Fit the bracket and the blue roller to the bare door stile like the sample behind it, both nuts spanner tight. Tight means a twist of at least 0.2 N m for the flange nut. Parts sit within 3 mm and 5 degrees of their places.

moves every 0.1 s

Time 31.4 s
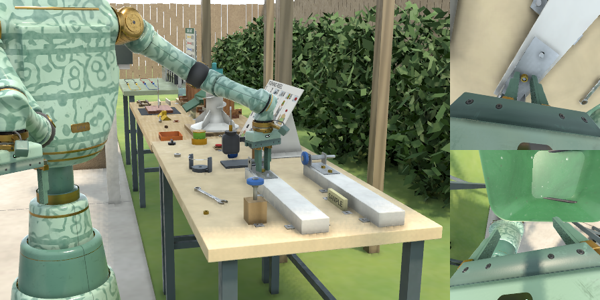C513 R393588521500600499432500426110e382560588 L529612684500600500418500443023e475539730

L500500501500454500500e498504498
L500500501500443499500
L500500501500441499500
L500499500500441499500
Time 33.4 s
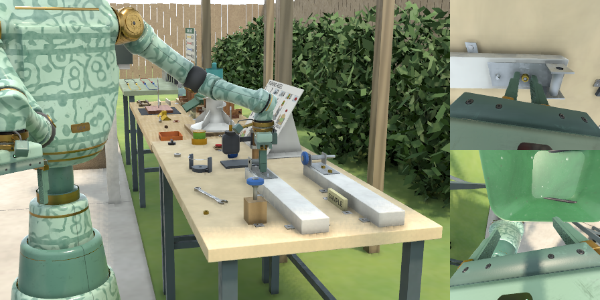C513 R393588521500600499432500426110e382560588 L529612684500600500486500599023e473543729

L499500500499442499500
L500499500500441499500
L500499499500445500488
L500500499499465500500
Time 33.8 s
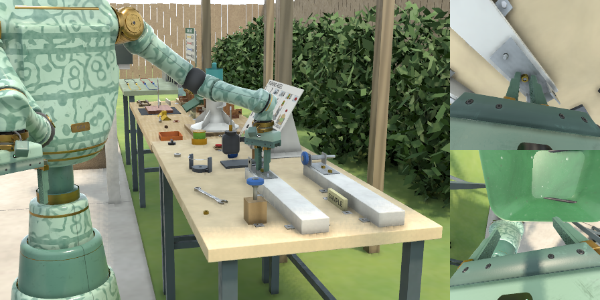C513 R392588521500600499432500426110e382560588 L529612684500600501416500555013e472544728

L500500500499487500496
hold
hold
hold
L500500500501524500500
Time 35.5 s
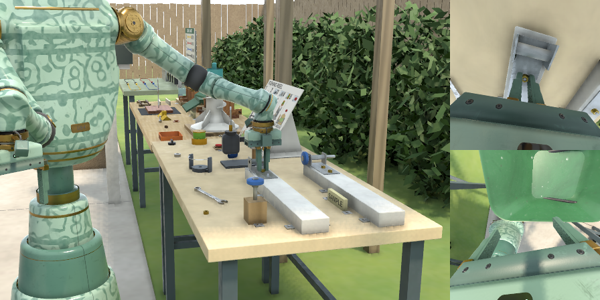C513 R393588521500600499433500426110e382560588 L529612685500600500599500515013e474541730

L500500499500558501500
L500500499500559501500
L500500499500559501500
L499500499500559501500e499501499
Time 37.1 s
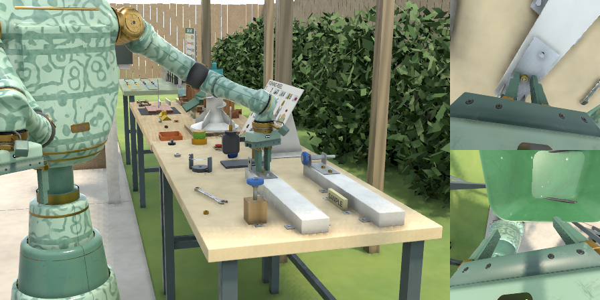C513 R392588521500600499432500426110e382560588 L529612684500600500417500444023e475540730

L500500501500454500500
L500500501500443499500
L500499500500441499500
L500499500499441499500
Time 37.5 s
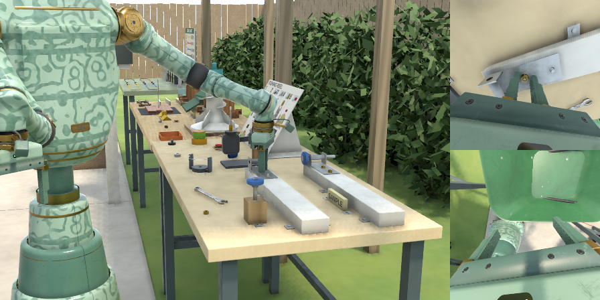C513 R393588521500600499432500426110e382560588 L529612684500600500479500402023e475540730

L500500500499441499500
L499500501500441499500e497504499
L499500501500441500500
L499499500500441500500
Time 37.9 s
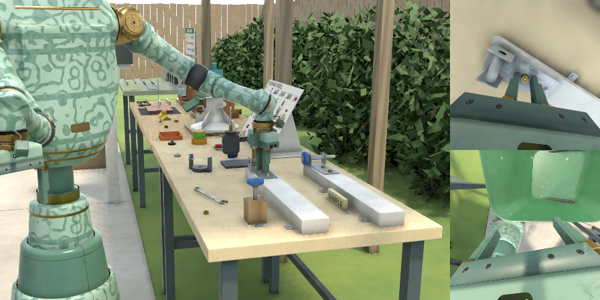C513 R393588521500600499432500426110e382560588 L529613685500600500562500421023e474541730

L500499500500441499500
L500500500500441499500
L499500500499442499500
L499499500499442499500
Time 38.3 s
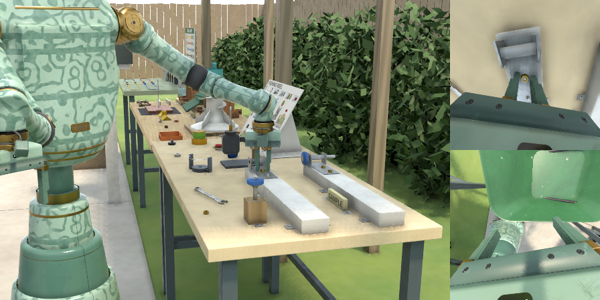C513 R393588521500600499432500426110e382560588 L529613685500600500600500497023e474541730

L499499500500441500500e498504499
L499500500500441500500
L500500500500441500500
L500499500499441499500
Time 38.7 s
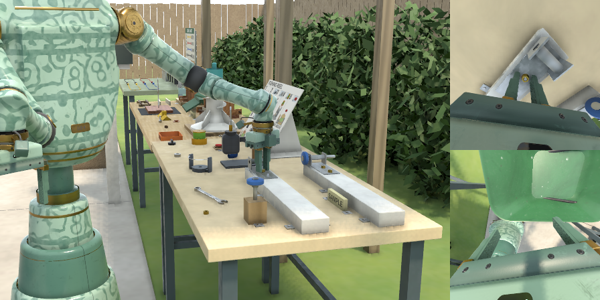C513 R393588521500600499432500426110e382560588 L529612685500600500567500574023e473542729

L499499500499441499500
L499500500500441499500
L500500500500441500500e498505496
L500500500499441500500
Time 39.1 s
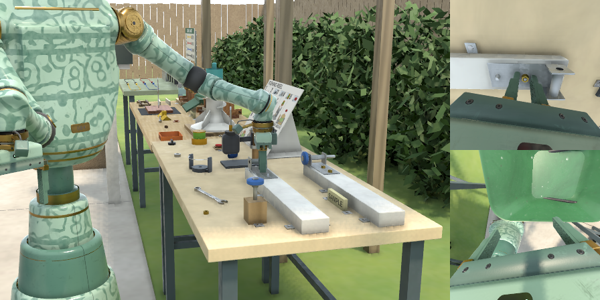C513 R393588521500600499432500426110e382560588 L529612684500600500486500599023e473543729

L500500500499441499500
L500499500500441499500
L500499499500446499488
L500499499500466500500
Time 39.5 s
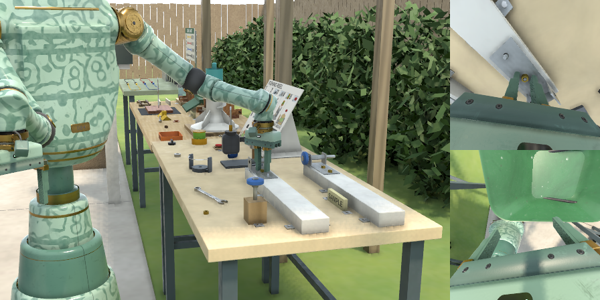C513 R392588521500600499432500426110e382560588 L529612684500600500416500555014e472544728

L500500500500487500500
hold
L500500500500500499497
hold
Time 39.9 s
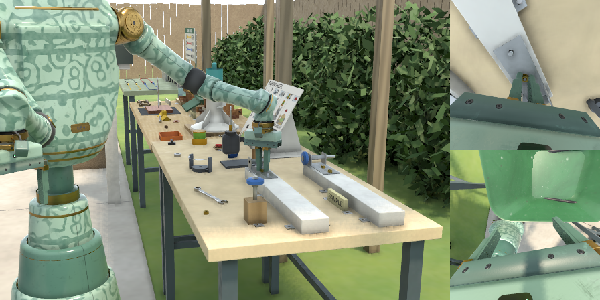C513 R392588521500600499432500426110e382560588 L529612684500600500410500544013e472544728

hold
L500500500500525501500
L500500500500549501500
L500500500500558501500e500500500
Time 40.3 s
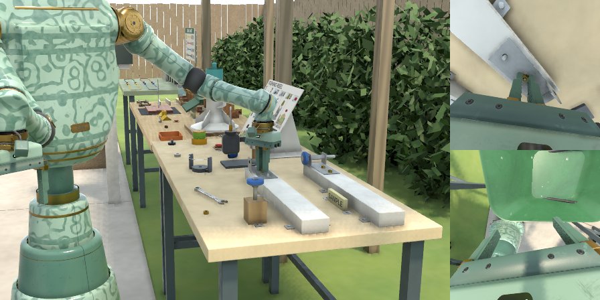C513 R392588521500600499432500426110e382560588 L529612684500600500431500573013e473543729

L500500500500559500500
L500500500500559500500
L500500500500559501500
L500500500501559501500
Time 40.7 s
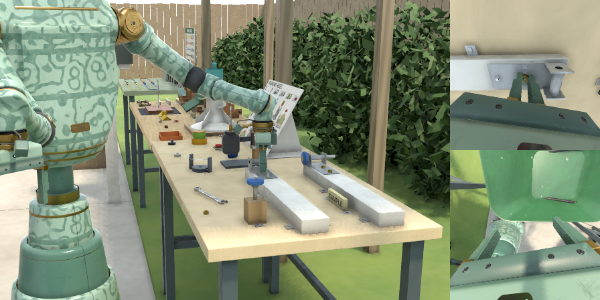C513 R392588521500600499432500426110e382560588 L529613685500600500511500599013e473543729

L500500500501559500500
L500500500500559500500
L500500500500559501500e500500499
L500500499501558501500
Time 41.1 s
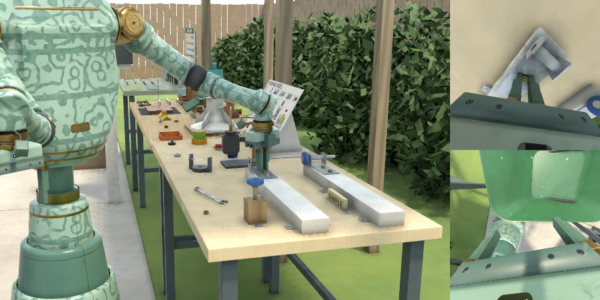C513 R392588521500600499432500426110e382560588 L529613685500600500577500564013e473542730

L500500499501558500500
L500500499500559500500
L500500499500559501500
L500500499500559501500
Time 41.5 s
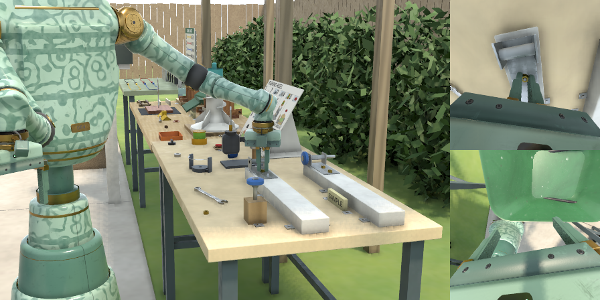C513 R392588521500600499432500426110e382560588 L529613685500600500596500472013e474541730

L500500499500559501500e500501499
L500500499500559500500
L499500499500559500500
L499500499500559500500
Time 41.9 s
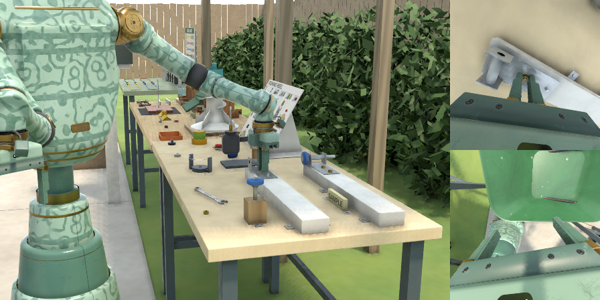C513 R392588521500600499432500426110e382560588 L529613685500600500540500408013e474540730

L499500499501559501500
L499500499501559501500
L499500499500559501500
L499500499500559501500e499501500
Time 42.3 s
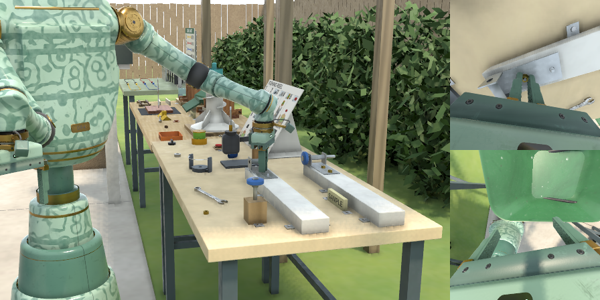C513 R393588521500600499432500426110e382560588 L529613684500600500455500410013e475539730

L499500500500555501500
L499500500500535501500
L499500500500513500510
hold
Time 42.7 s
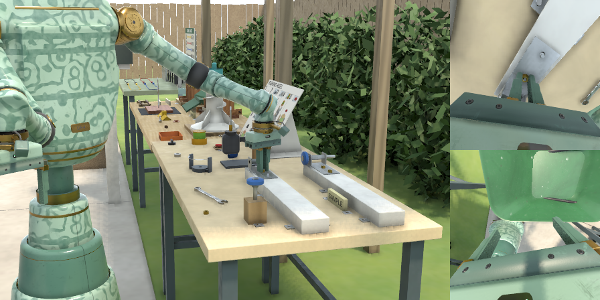C513 R392588521500600499432500426110e382560588 L529613684500600500416500446021e475539730

hold
L500499500
L500499500500496500500
L500499500500478500500
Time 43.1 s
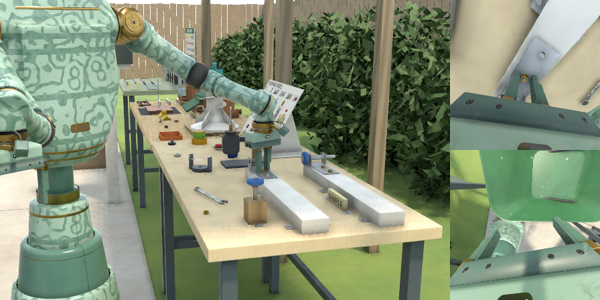C513 R392588521500600499432500426110e382560588 L529613684500600500417500444023e475539730

L500499500500458500500
L500500501499449499500
L500500501499447499500
L500499501500447500500e498504499
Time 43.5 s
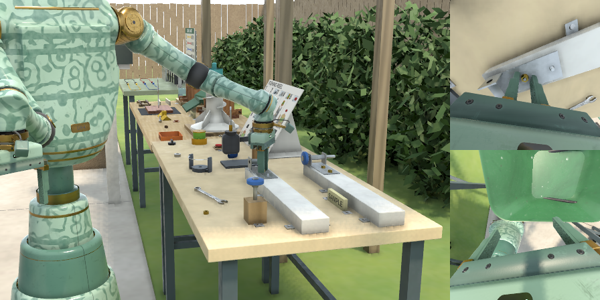C513 R393588521500600499432500426110e382560588 L529613684500600500472500404023e475539730

L500499500500447500500
L499500500500447499500
L499500500500447499500
L500500501500447500500
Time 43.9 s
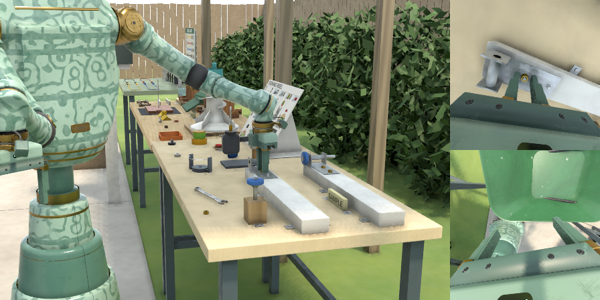C513 R393588521500600499432500426110e382560588 L529613684500600500539500408023e474541730

L500499500500447500500
L499499500500447499500
L499500500500447499500
L500500500499447499500e497504499
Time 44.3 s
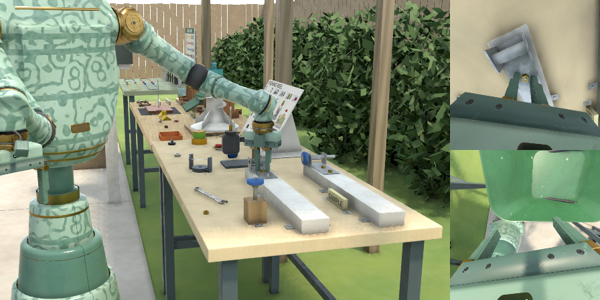C513 R393588521500600499432500426110e382560588 L529613685500600500596500472023e474541730

L500499500499448499500
L499500500500448500500
L499499501500451500497
L499499500500469500500
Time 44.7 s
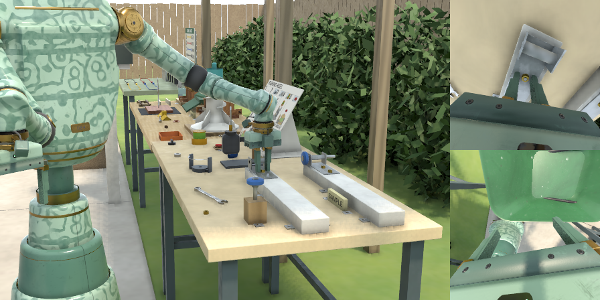C513 R393588521500600499432500426110e382560588 L529613685500600500589500546021e474542729

L500499500500488500497
L500500500500498500497
L500500500500500500497
L500500500500501500497
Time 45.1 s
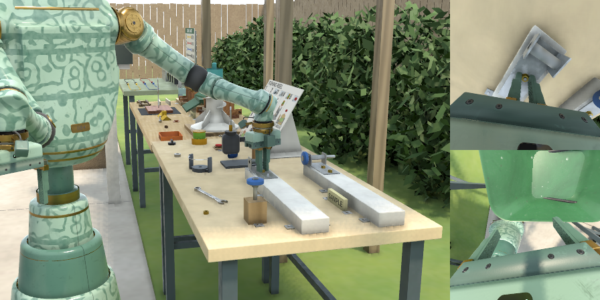C513 R393588521500600499432500426110e382560588 L529613685500600500583500555015e474542729

L500499500500500500497
L499499500500500500497
hold
L499499500500500500497
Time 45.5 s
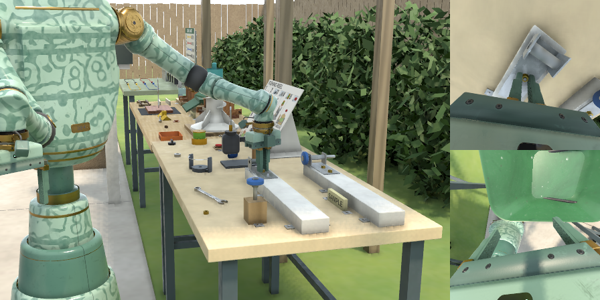C513 R393588521500600499432500426110e382560588 L529613685500600500583500555013e474542729

L499499500500504500500
L499499500500522500500
L499499500500542500500
L500499500500551501500
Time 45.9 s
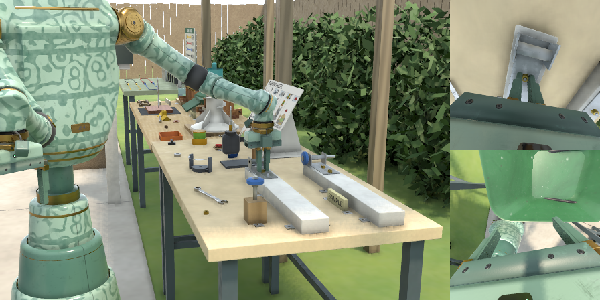C513 R393588521500600499432500426110e382560588 L529613685500600500596500526013e474541730

L500499500500553501500e500501499
L500499500500553500500
L500499500500554500500
L500499500501554500500
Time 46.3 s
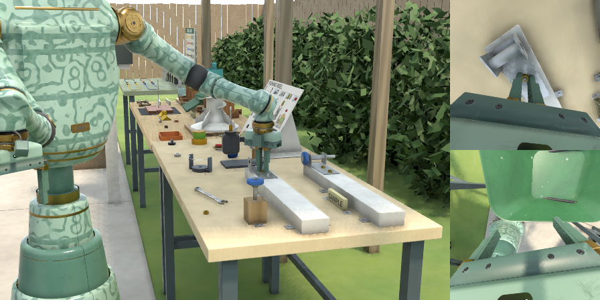C513 R392588521500600499432500426110e382560588 L529613685500600500581500442013e474541730

L500499500501553500500
L500499500500553501500
L500499500500553501500
L500499500500553500500
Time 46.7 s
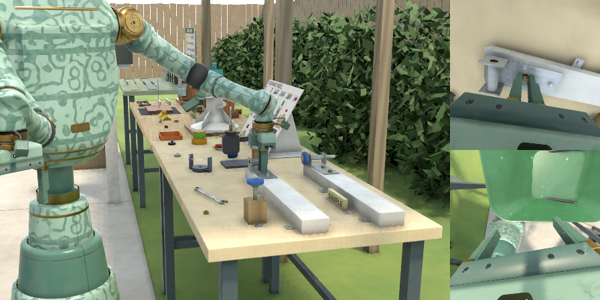C513 R393588521500600499432500426110e382560588 L529613685500600500526500403013e475540730

L500499500501554500500e499501499
L500500499501554500500
L500500499500553501500
L500500499500553501500
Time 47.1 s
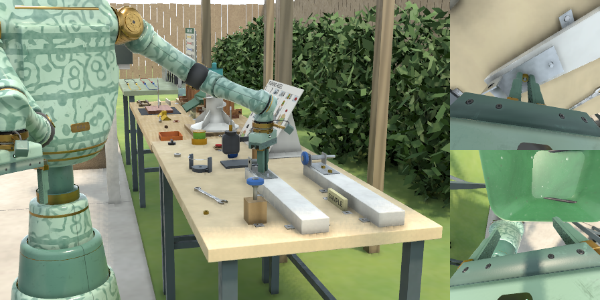C513 R392588521500600499432500426110e382560588 L529613684500600500441500419013e475540730

L500500499500550500500
L499500500500532500500
hold
L499499500
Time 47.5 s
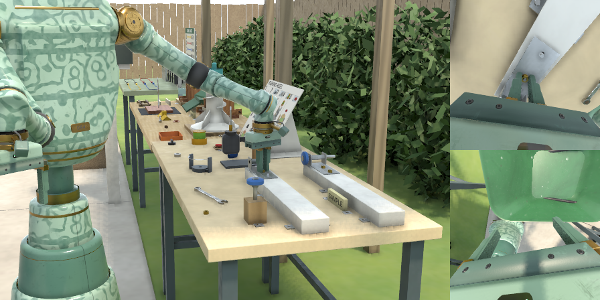C513 R392588521500600499432500426110e382560588 L529613684500600500415500447014e475539730

L499499500500500500507
L499499500500500500510
L499499500500500500508
hold
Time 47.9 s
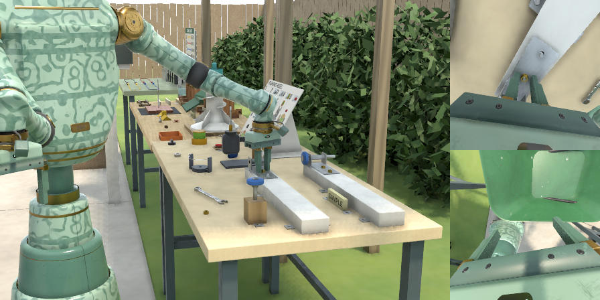C513 R392588521500600499432500426110e382560588 L529613684500600500415500447022e475539730

L500500500
hold
hold
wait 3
L499488500
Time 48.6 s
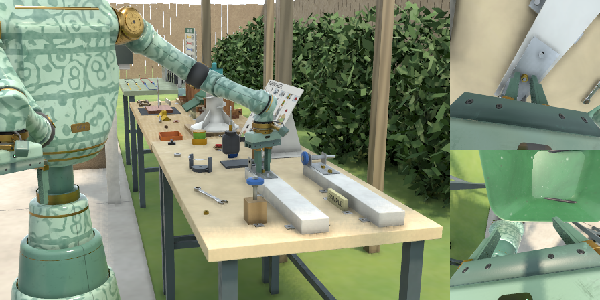C513 R393588521500600499432500426110e382560588 L529613684500600500415500447022e475539730

L497477497500498500500
L488479482500484500500
L478489464500469500500
L471499452500459500500
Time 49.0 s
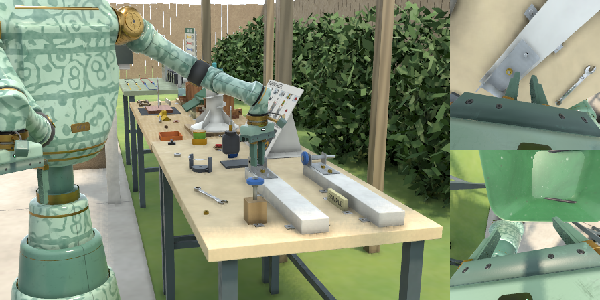C513 R392588521500600499432500426110e382560588 L522605674500600500435500424022e476537730

L468504448499455500500e498522475
L466506447499453500500
L466506447500452500500
L467506446500452499500
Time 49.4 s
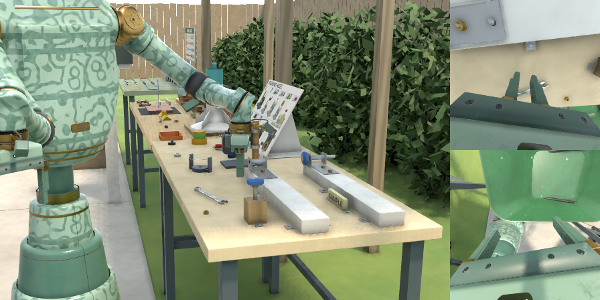C513 R392588521500600499432500426110e382560588 L508608651500600500499500400022e476546718

L467506446499453499500
L467506446499453500500
L467506447499453500500e488521454
L468506448500454500500e484519454
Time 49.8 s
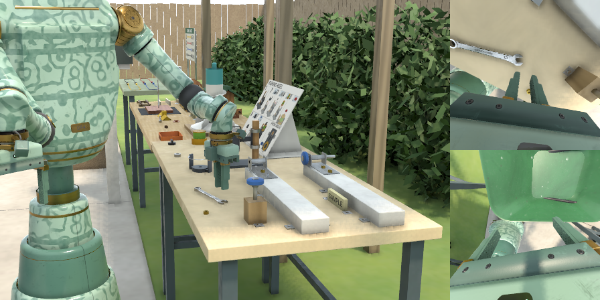C513 R392588521500600499433500426110e382560588 L496610631500600500556500417022e472555700

L470506452500457500500
L475506461500465499500
L481508471499473499500
L490509484499485500500
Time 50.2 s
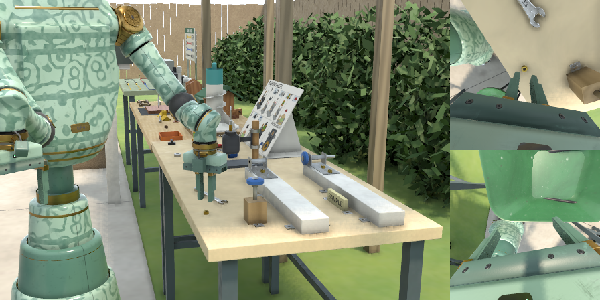C513 R392588521500600499432500426110e382560588 L485613613500600501590500457022e466560684

L497509495
L500506500
hold
hold
hold
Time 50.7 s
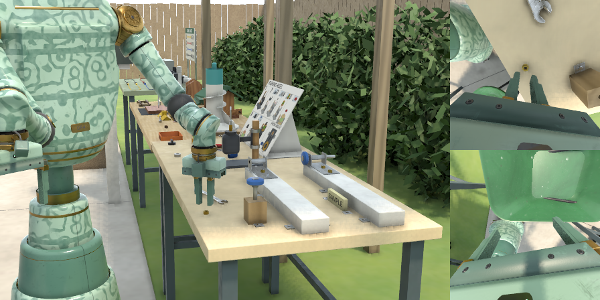C513 R392588521500600499432500426110e382560588 L484616612500600500592500460022e465560682

hold
L501506504500507500500
L501513507500514500500
L501515506500514500500
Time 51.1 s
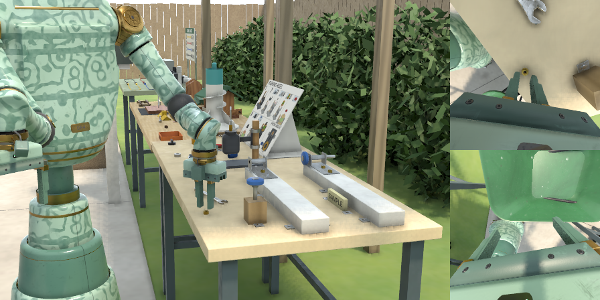C513 R392588521500600499432500426110e382560588 L485619613500600500586500449022e465560684

L501514504500509500500
L500513502500504500500
L500511501
hold
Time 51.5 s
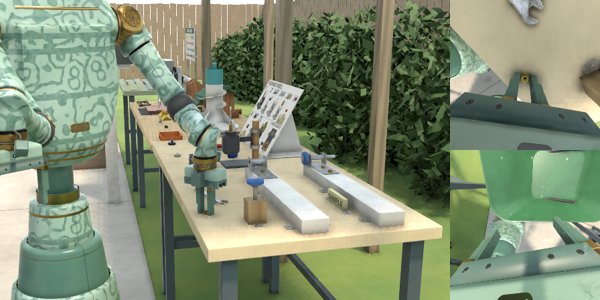C513 R392588521500600499432500426110e382560588 L485624614500600500583500444022e465561684

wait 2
L500504501
hold
L500501501
L500498501
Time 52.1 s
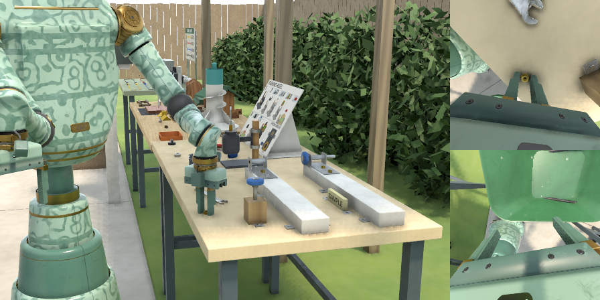C513 R392588521500600499432500426110e382560588 L485624614500600500583500444022e465561684

L500497501
hold
hold
L500499500500500500488
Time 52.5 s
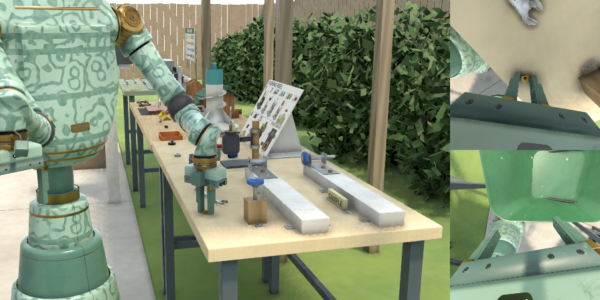C513 R392588521500600499432500426110e382560588 L485623614500600500583500444022e465561684

hold
hold
hold
L499499500500500499497
hold
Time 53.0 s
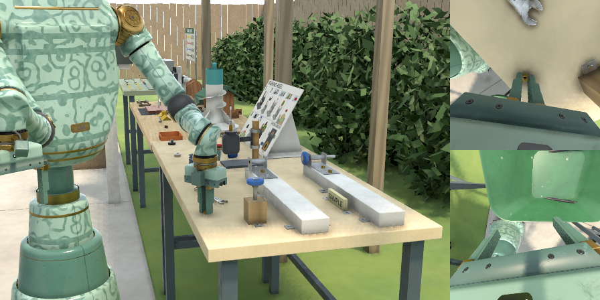C513 R392588521500600499432500426110e382560588 L485623614500600500583500444013e465561684

hold
L500500501
hold
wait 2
L501490501500500500495
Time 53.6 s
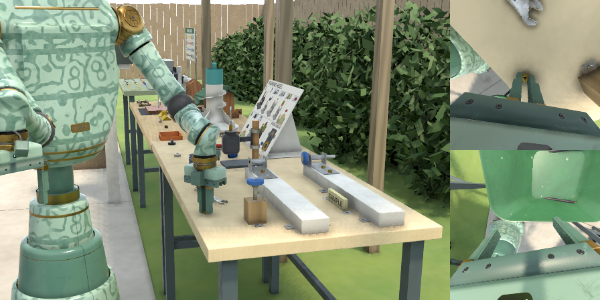C513 R392588521500600499432500426110e382560588 L485623614501600500583500444013e465561684

L503480503500497500500
L509480512500483500500
L516486521500467500500
L523490528500456500500
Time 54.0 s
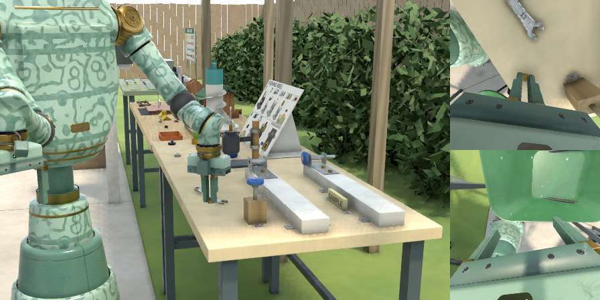C513 R392588521500600500432500426110e382560588 L489616619501600500594499466012e467560689

L526491531499452500500
L527491533500450500500e500500522
L526491533500450500500
L527492534500450500500
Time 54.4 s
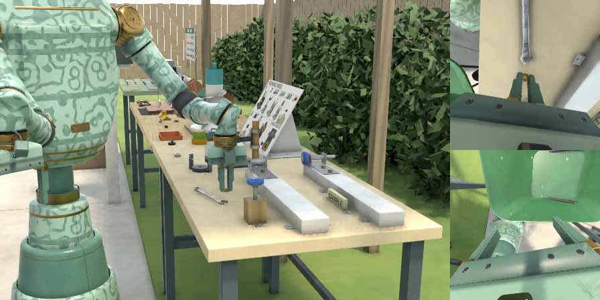C513 R392588521500600500432500426110e382560588 L500612633500600500593500538012e467559698

L527492533500450499500
L527491533500449499500
L526491533500449500500
L527491533500450500500e502496513
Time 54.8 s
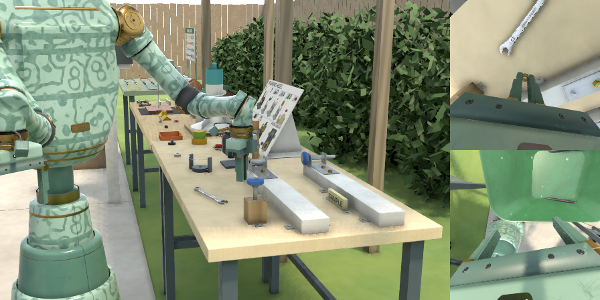C513 R393588521500600499432500426110e382560588 L512608647500600500541500591012e469557706

L527492533500450499500e501496511
L527492533500450499500
L527491533500450499500
L526491532500450499500
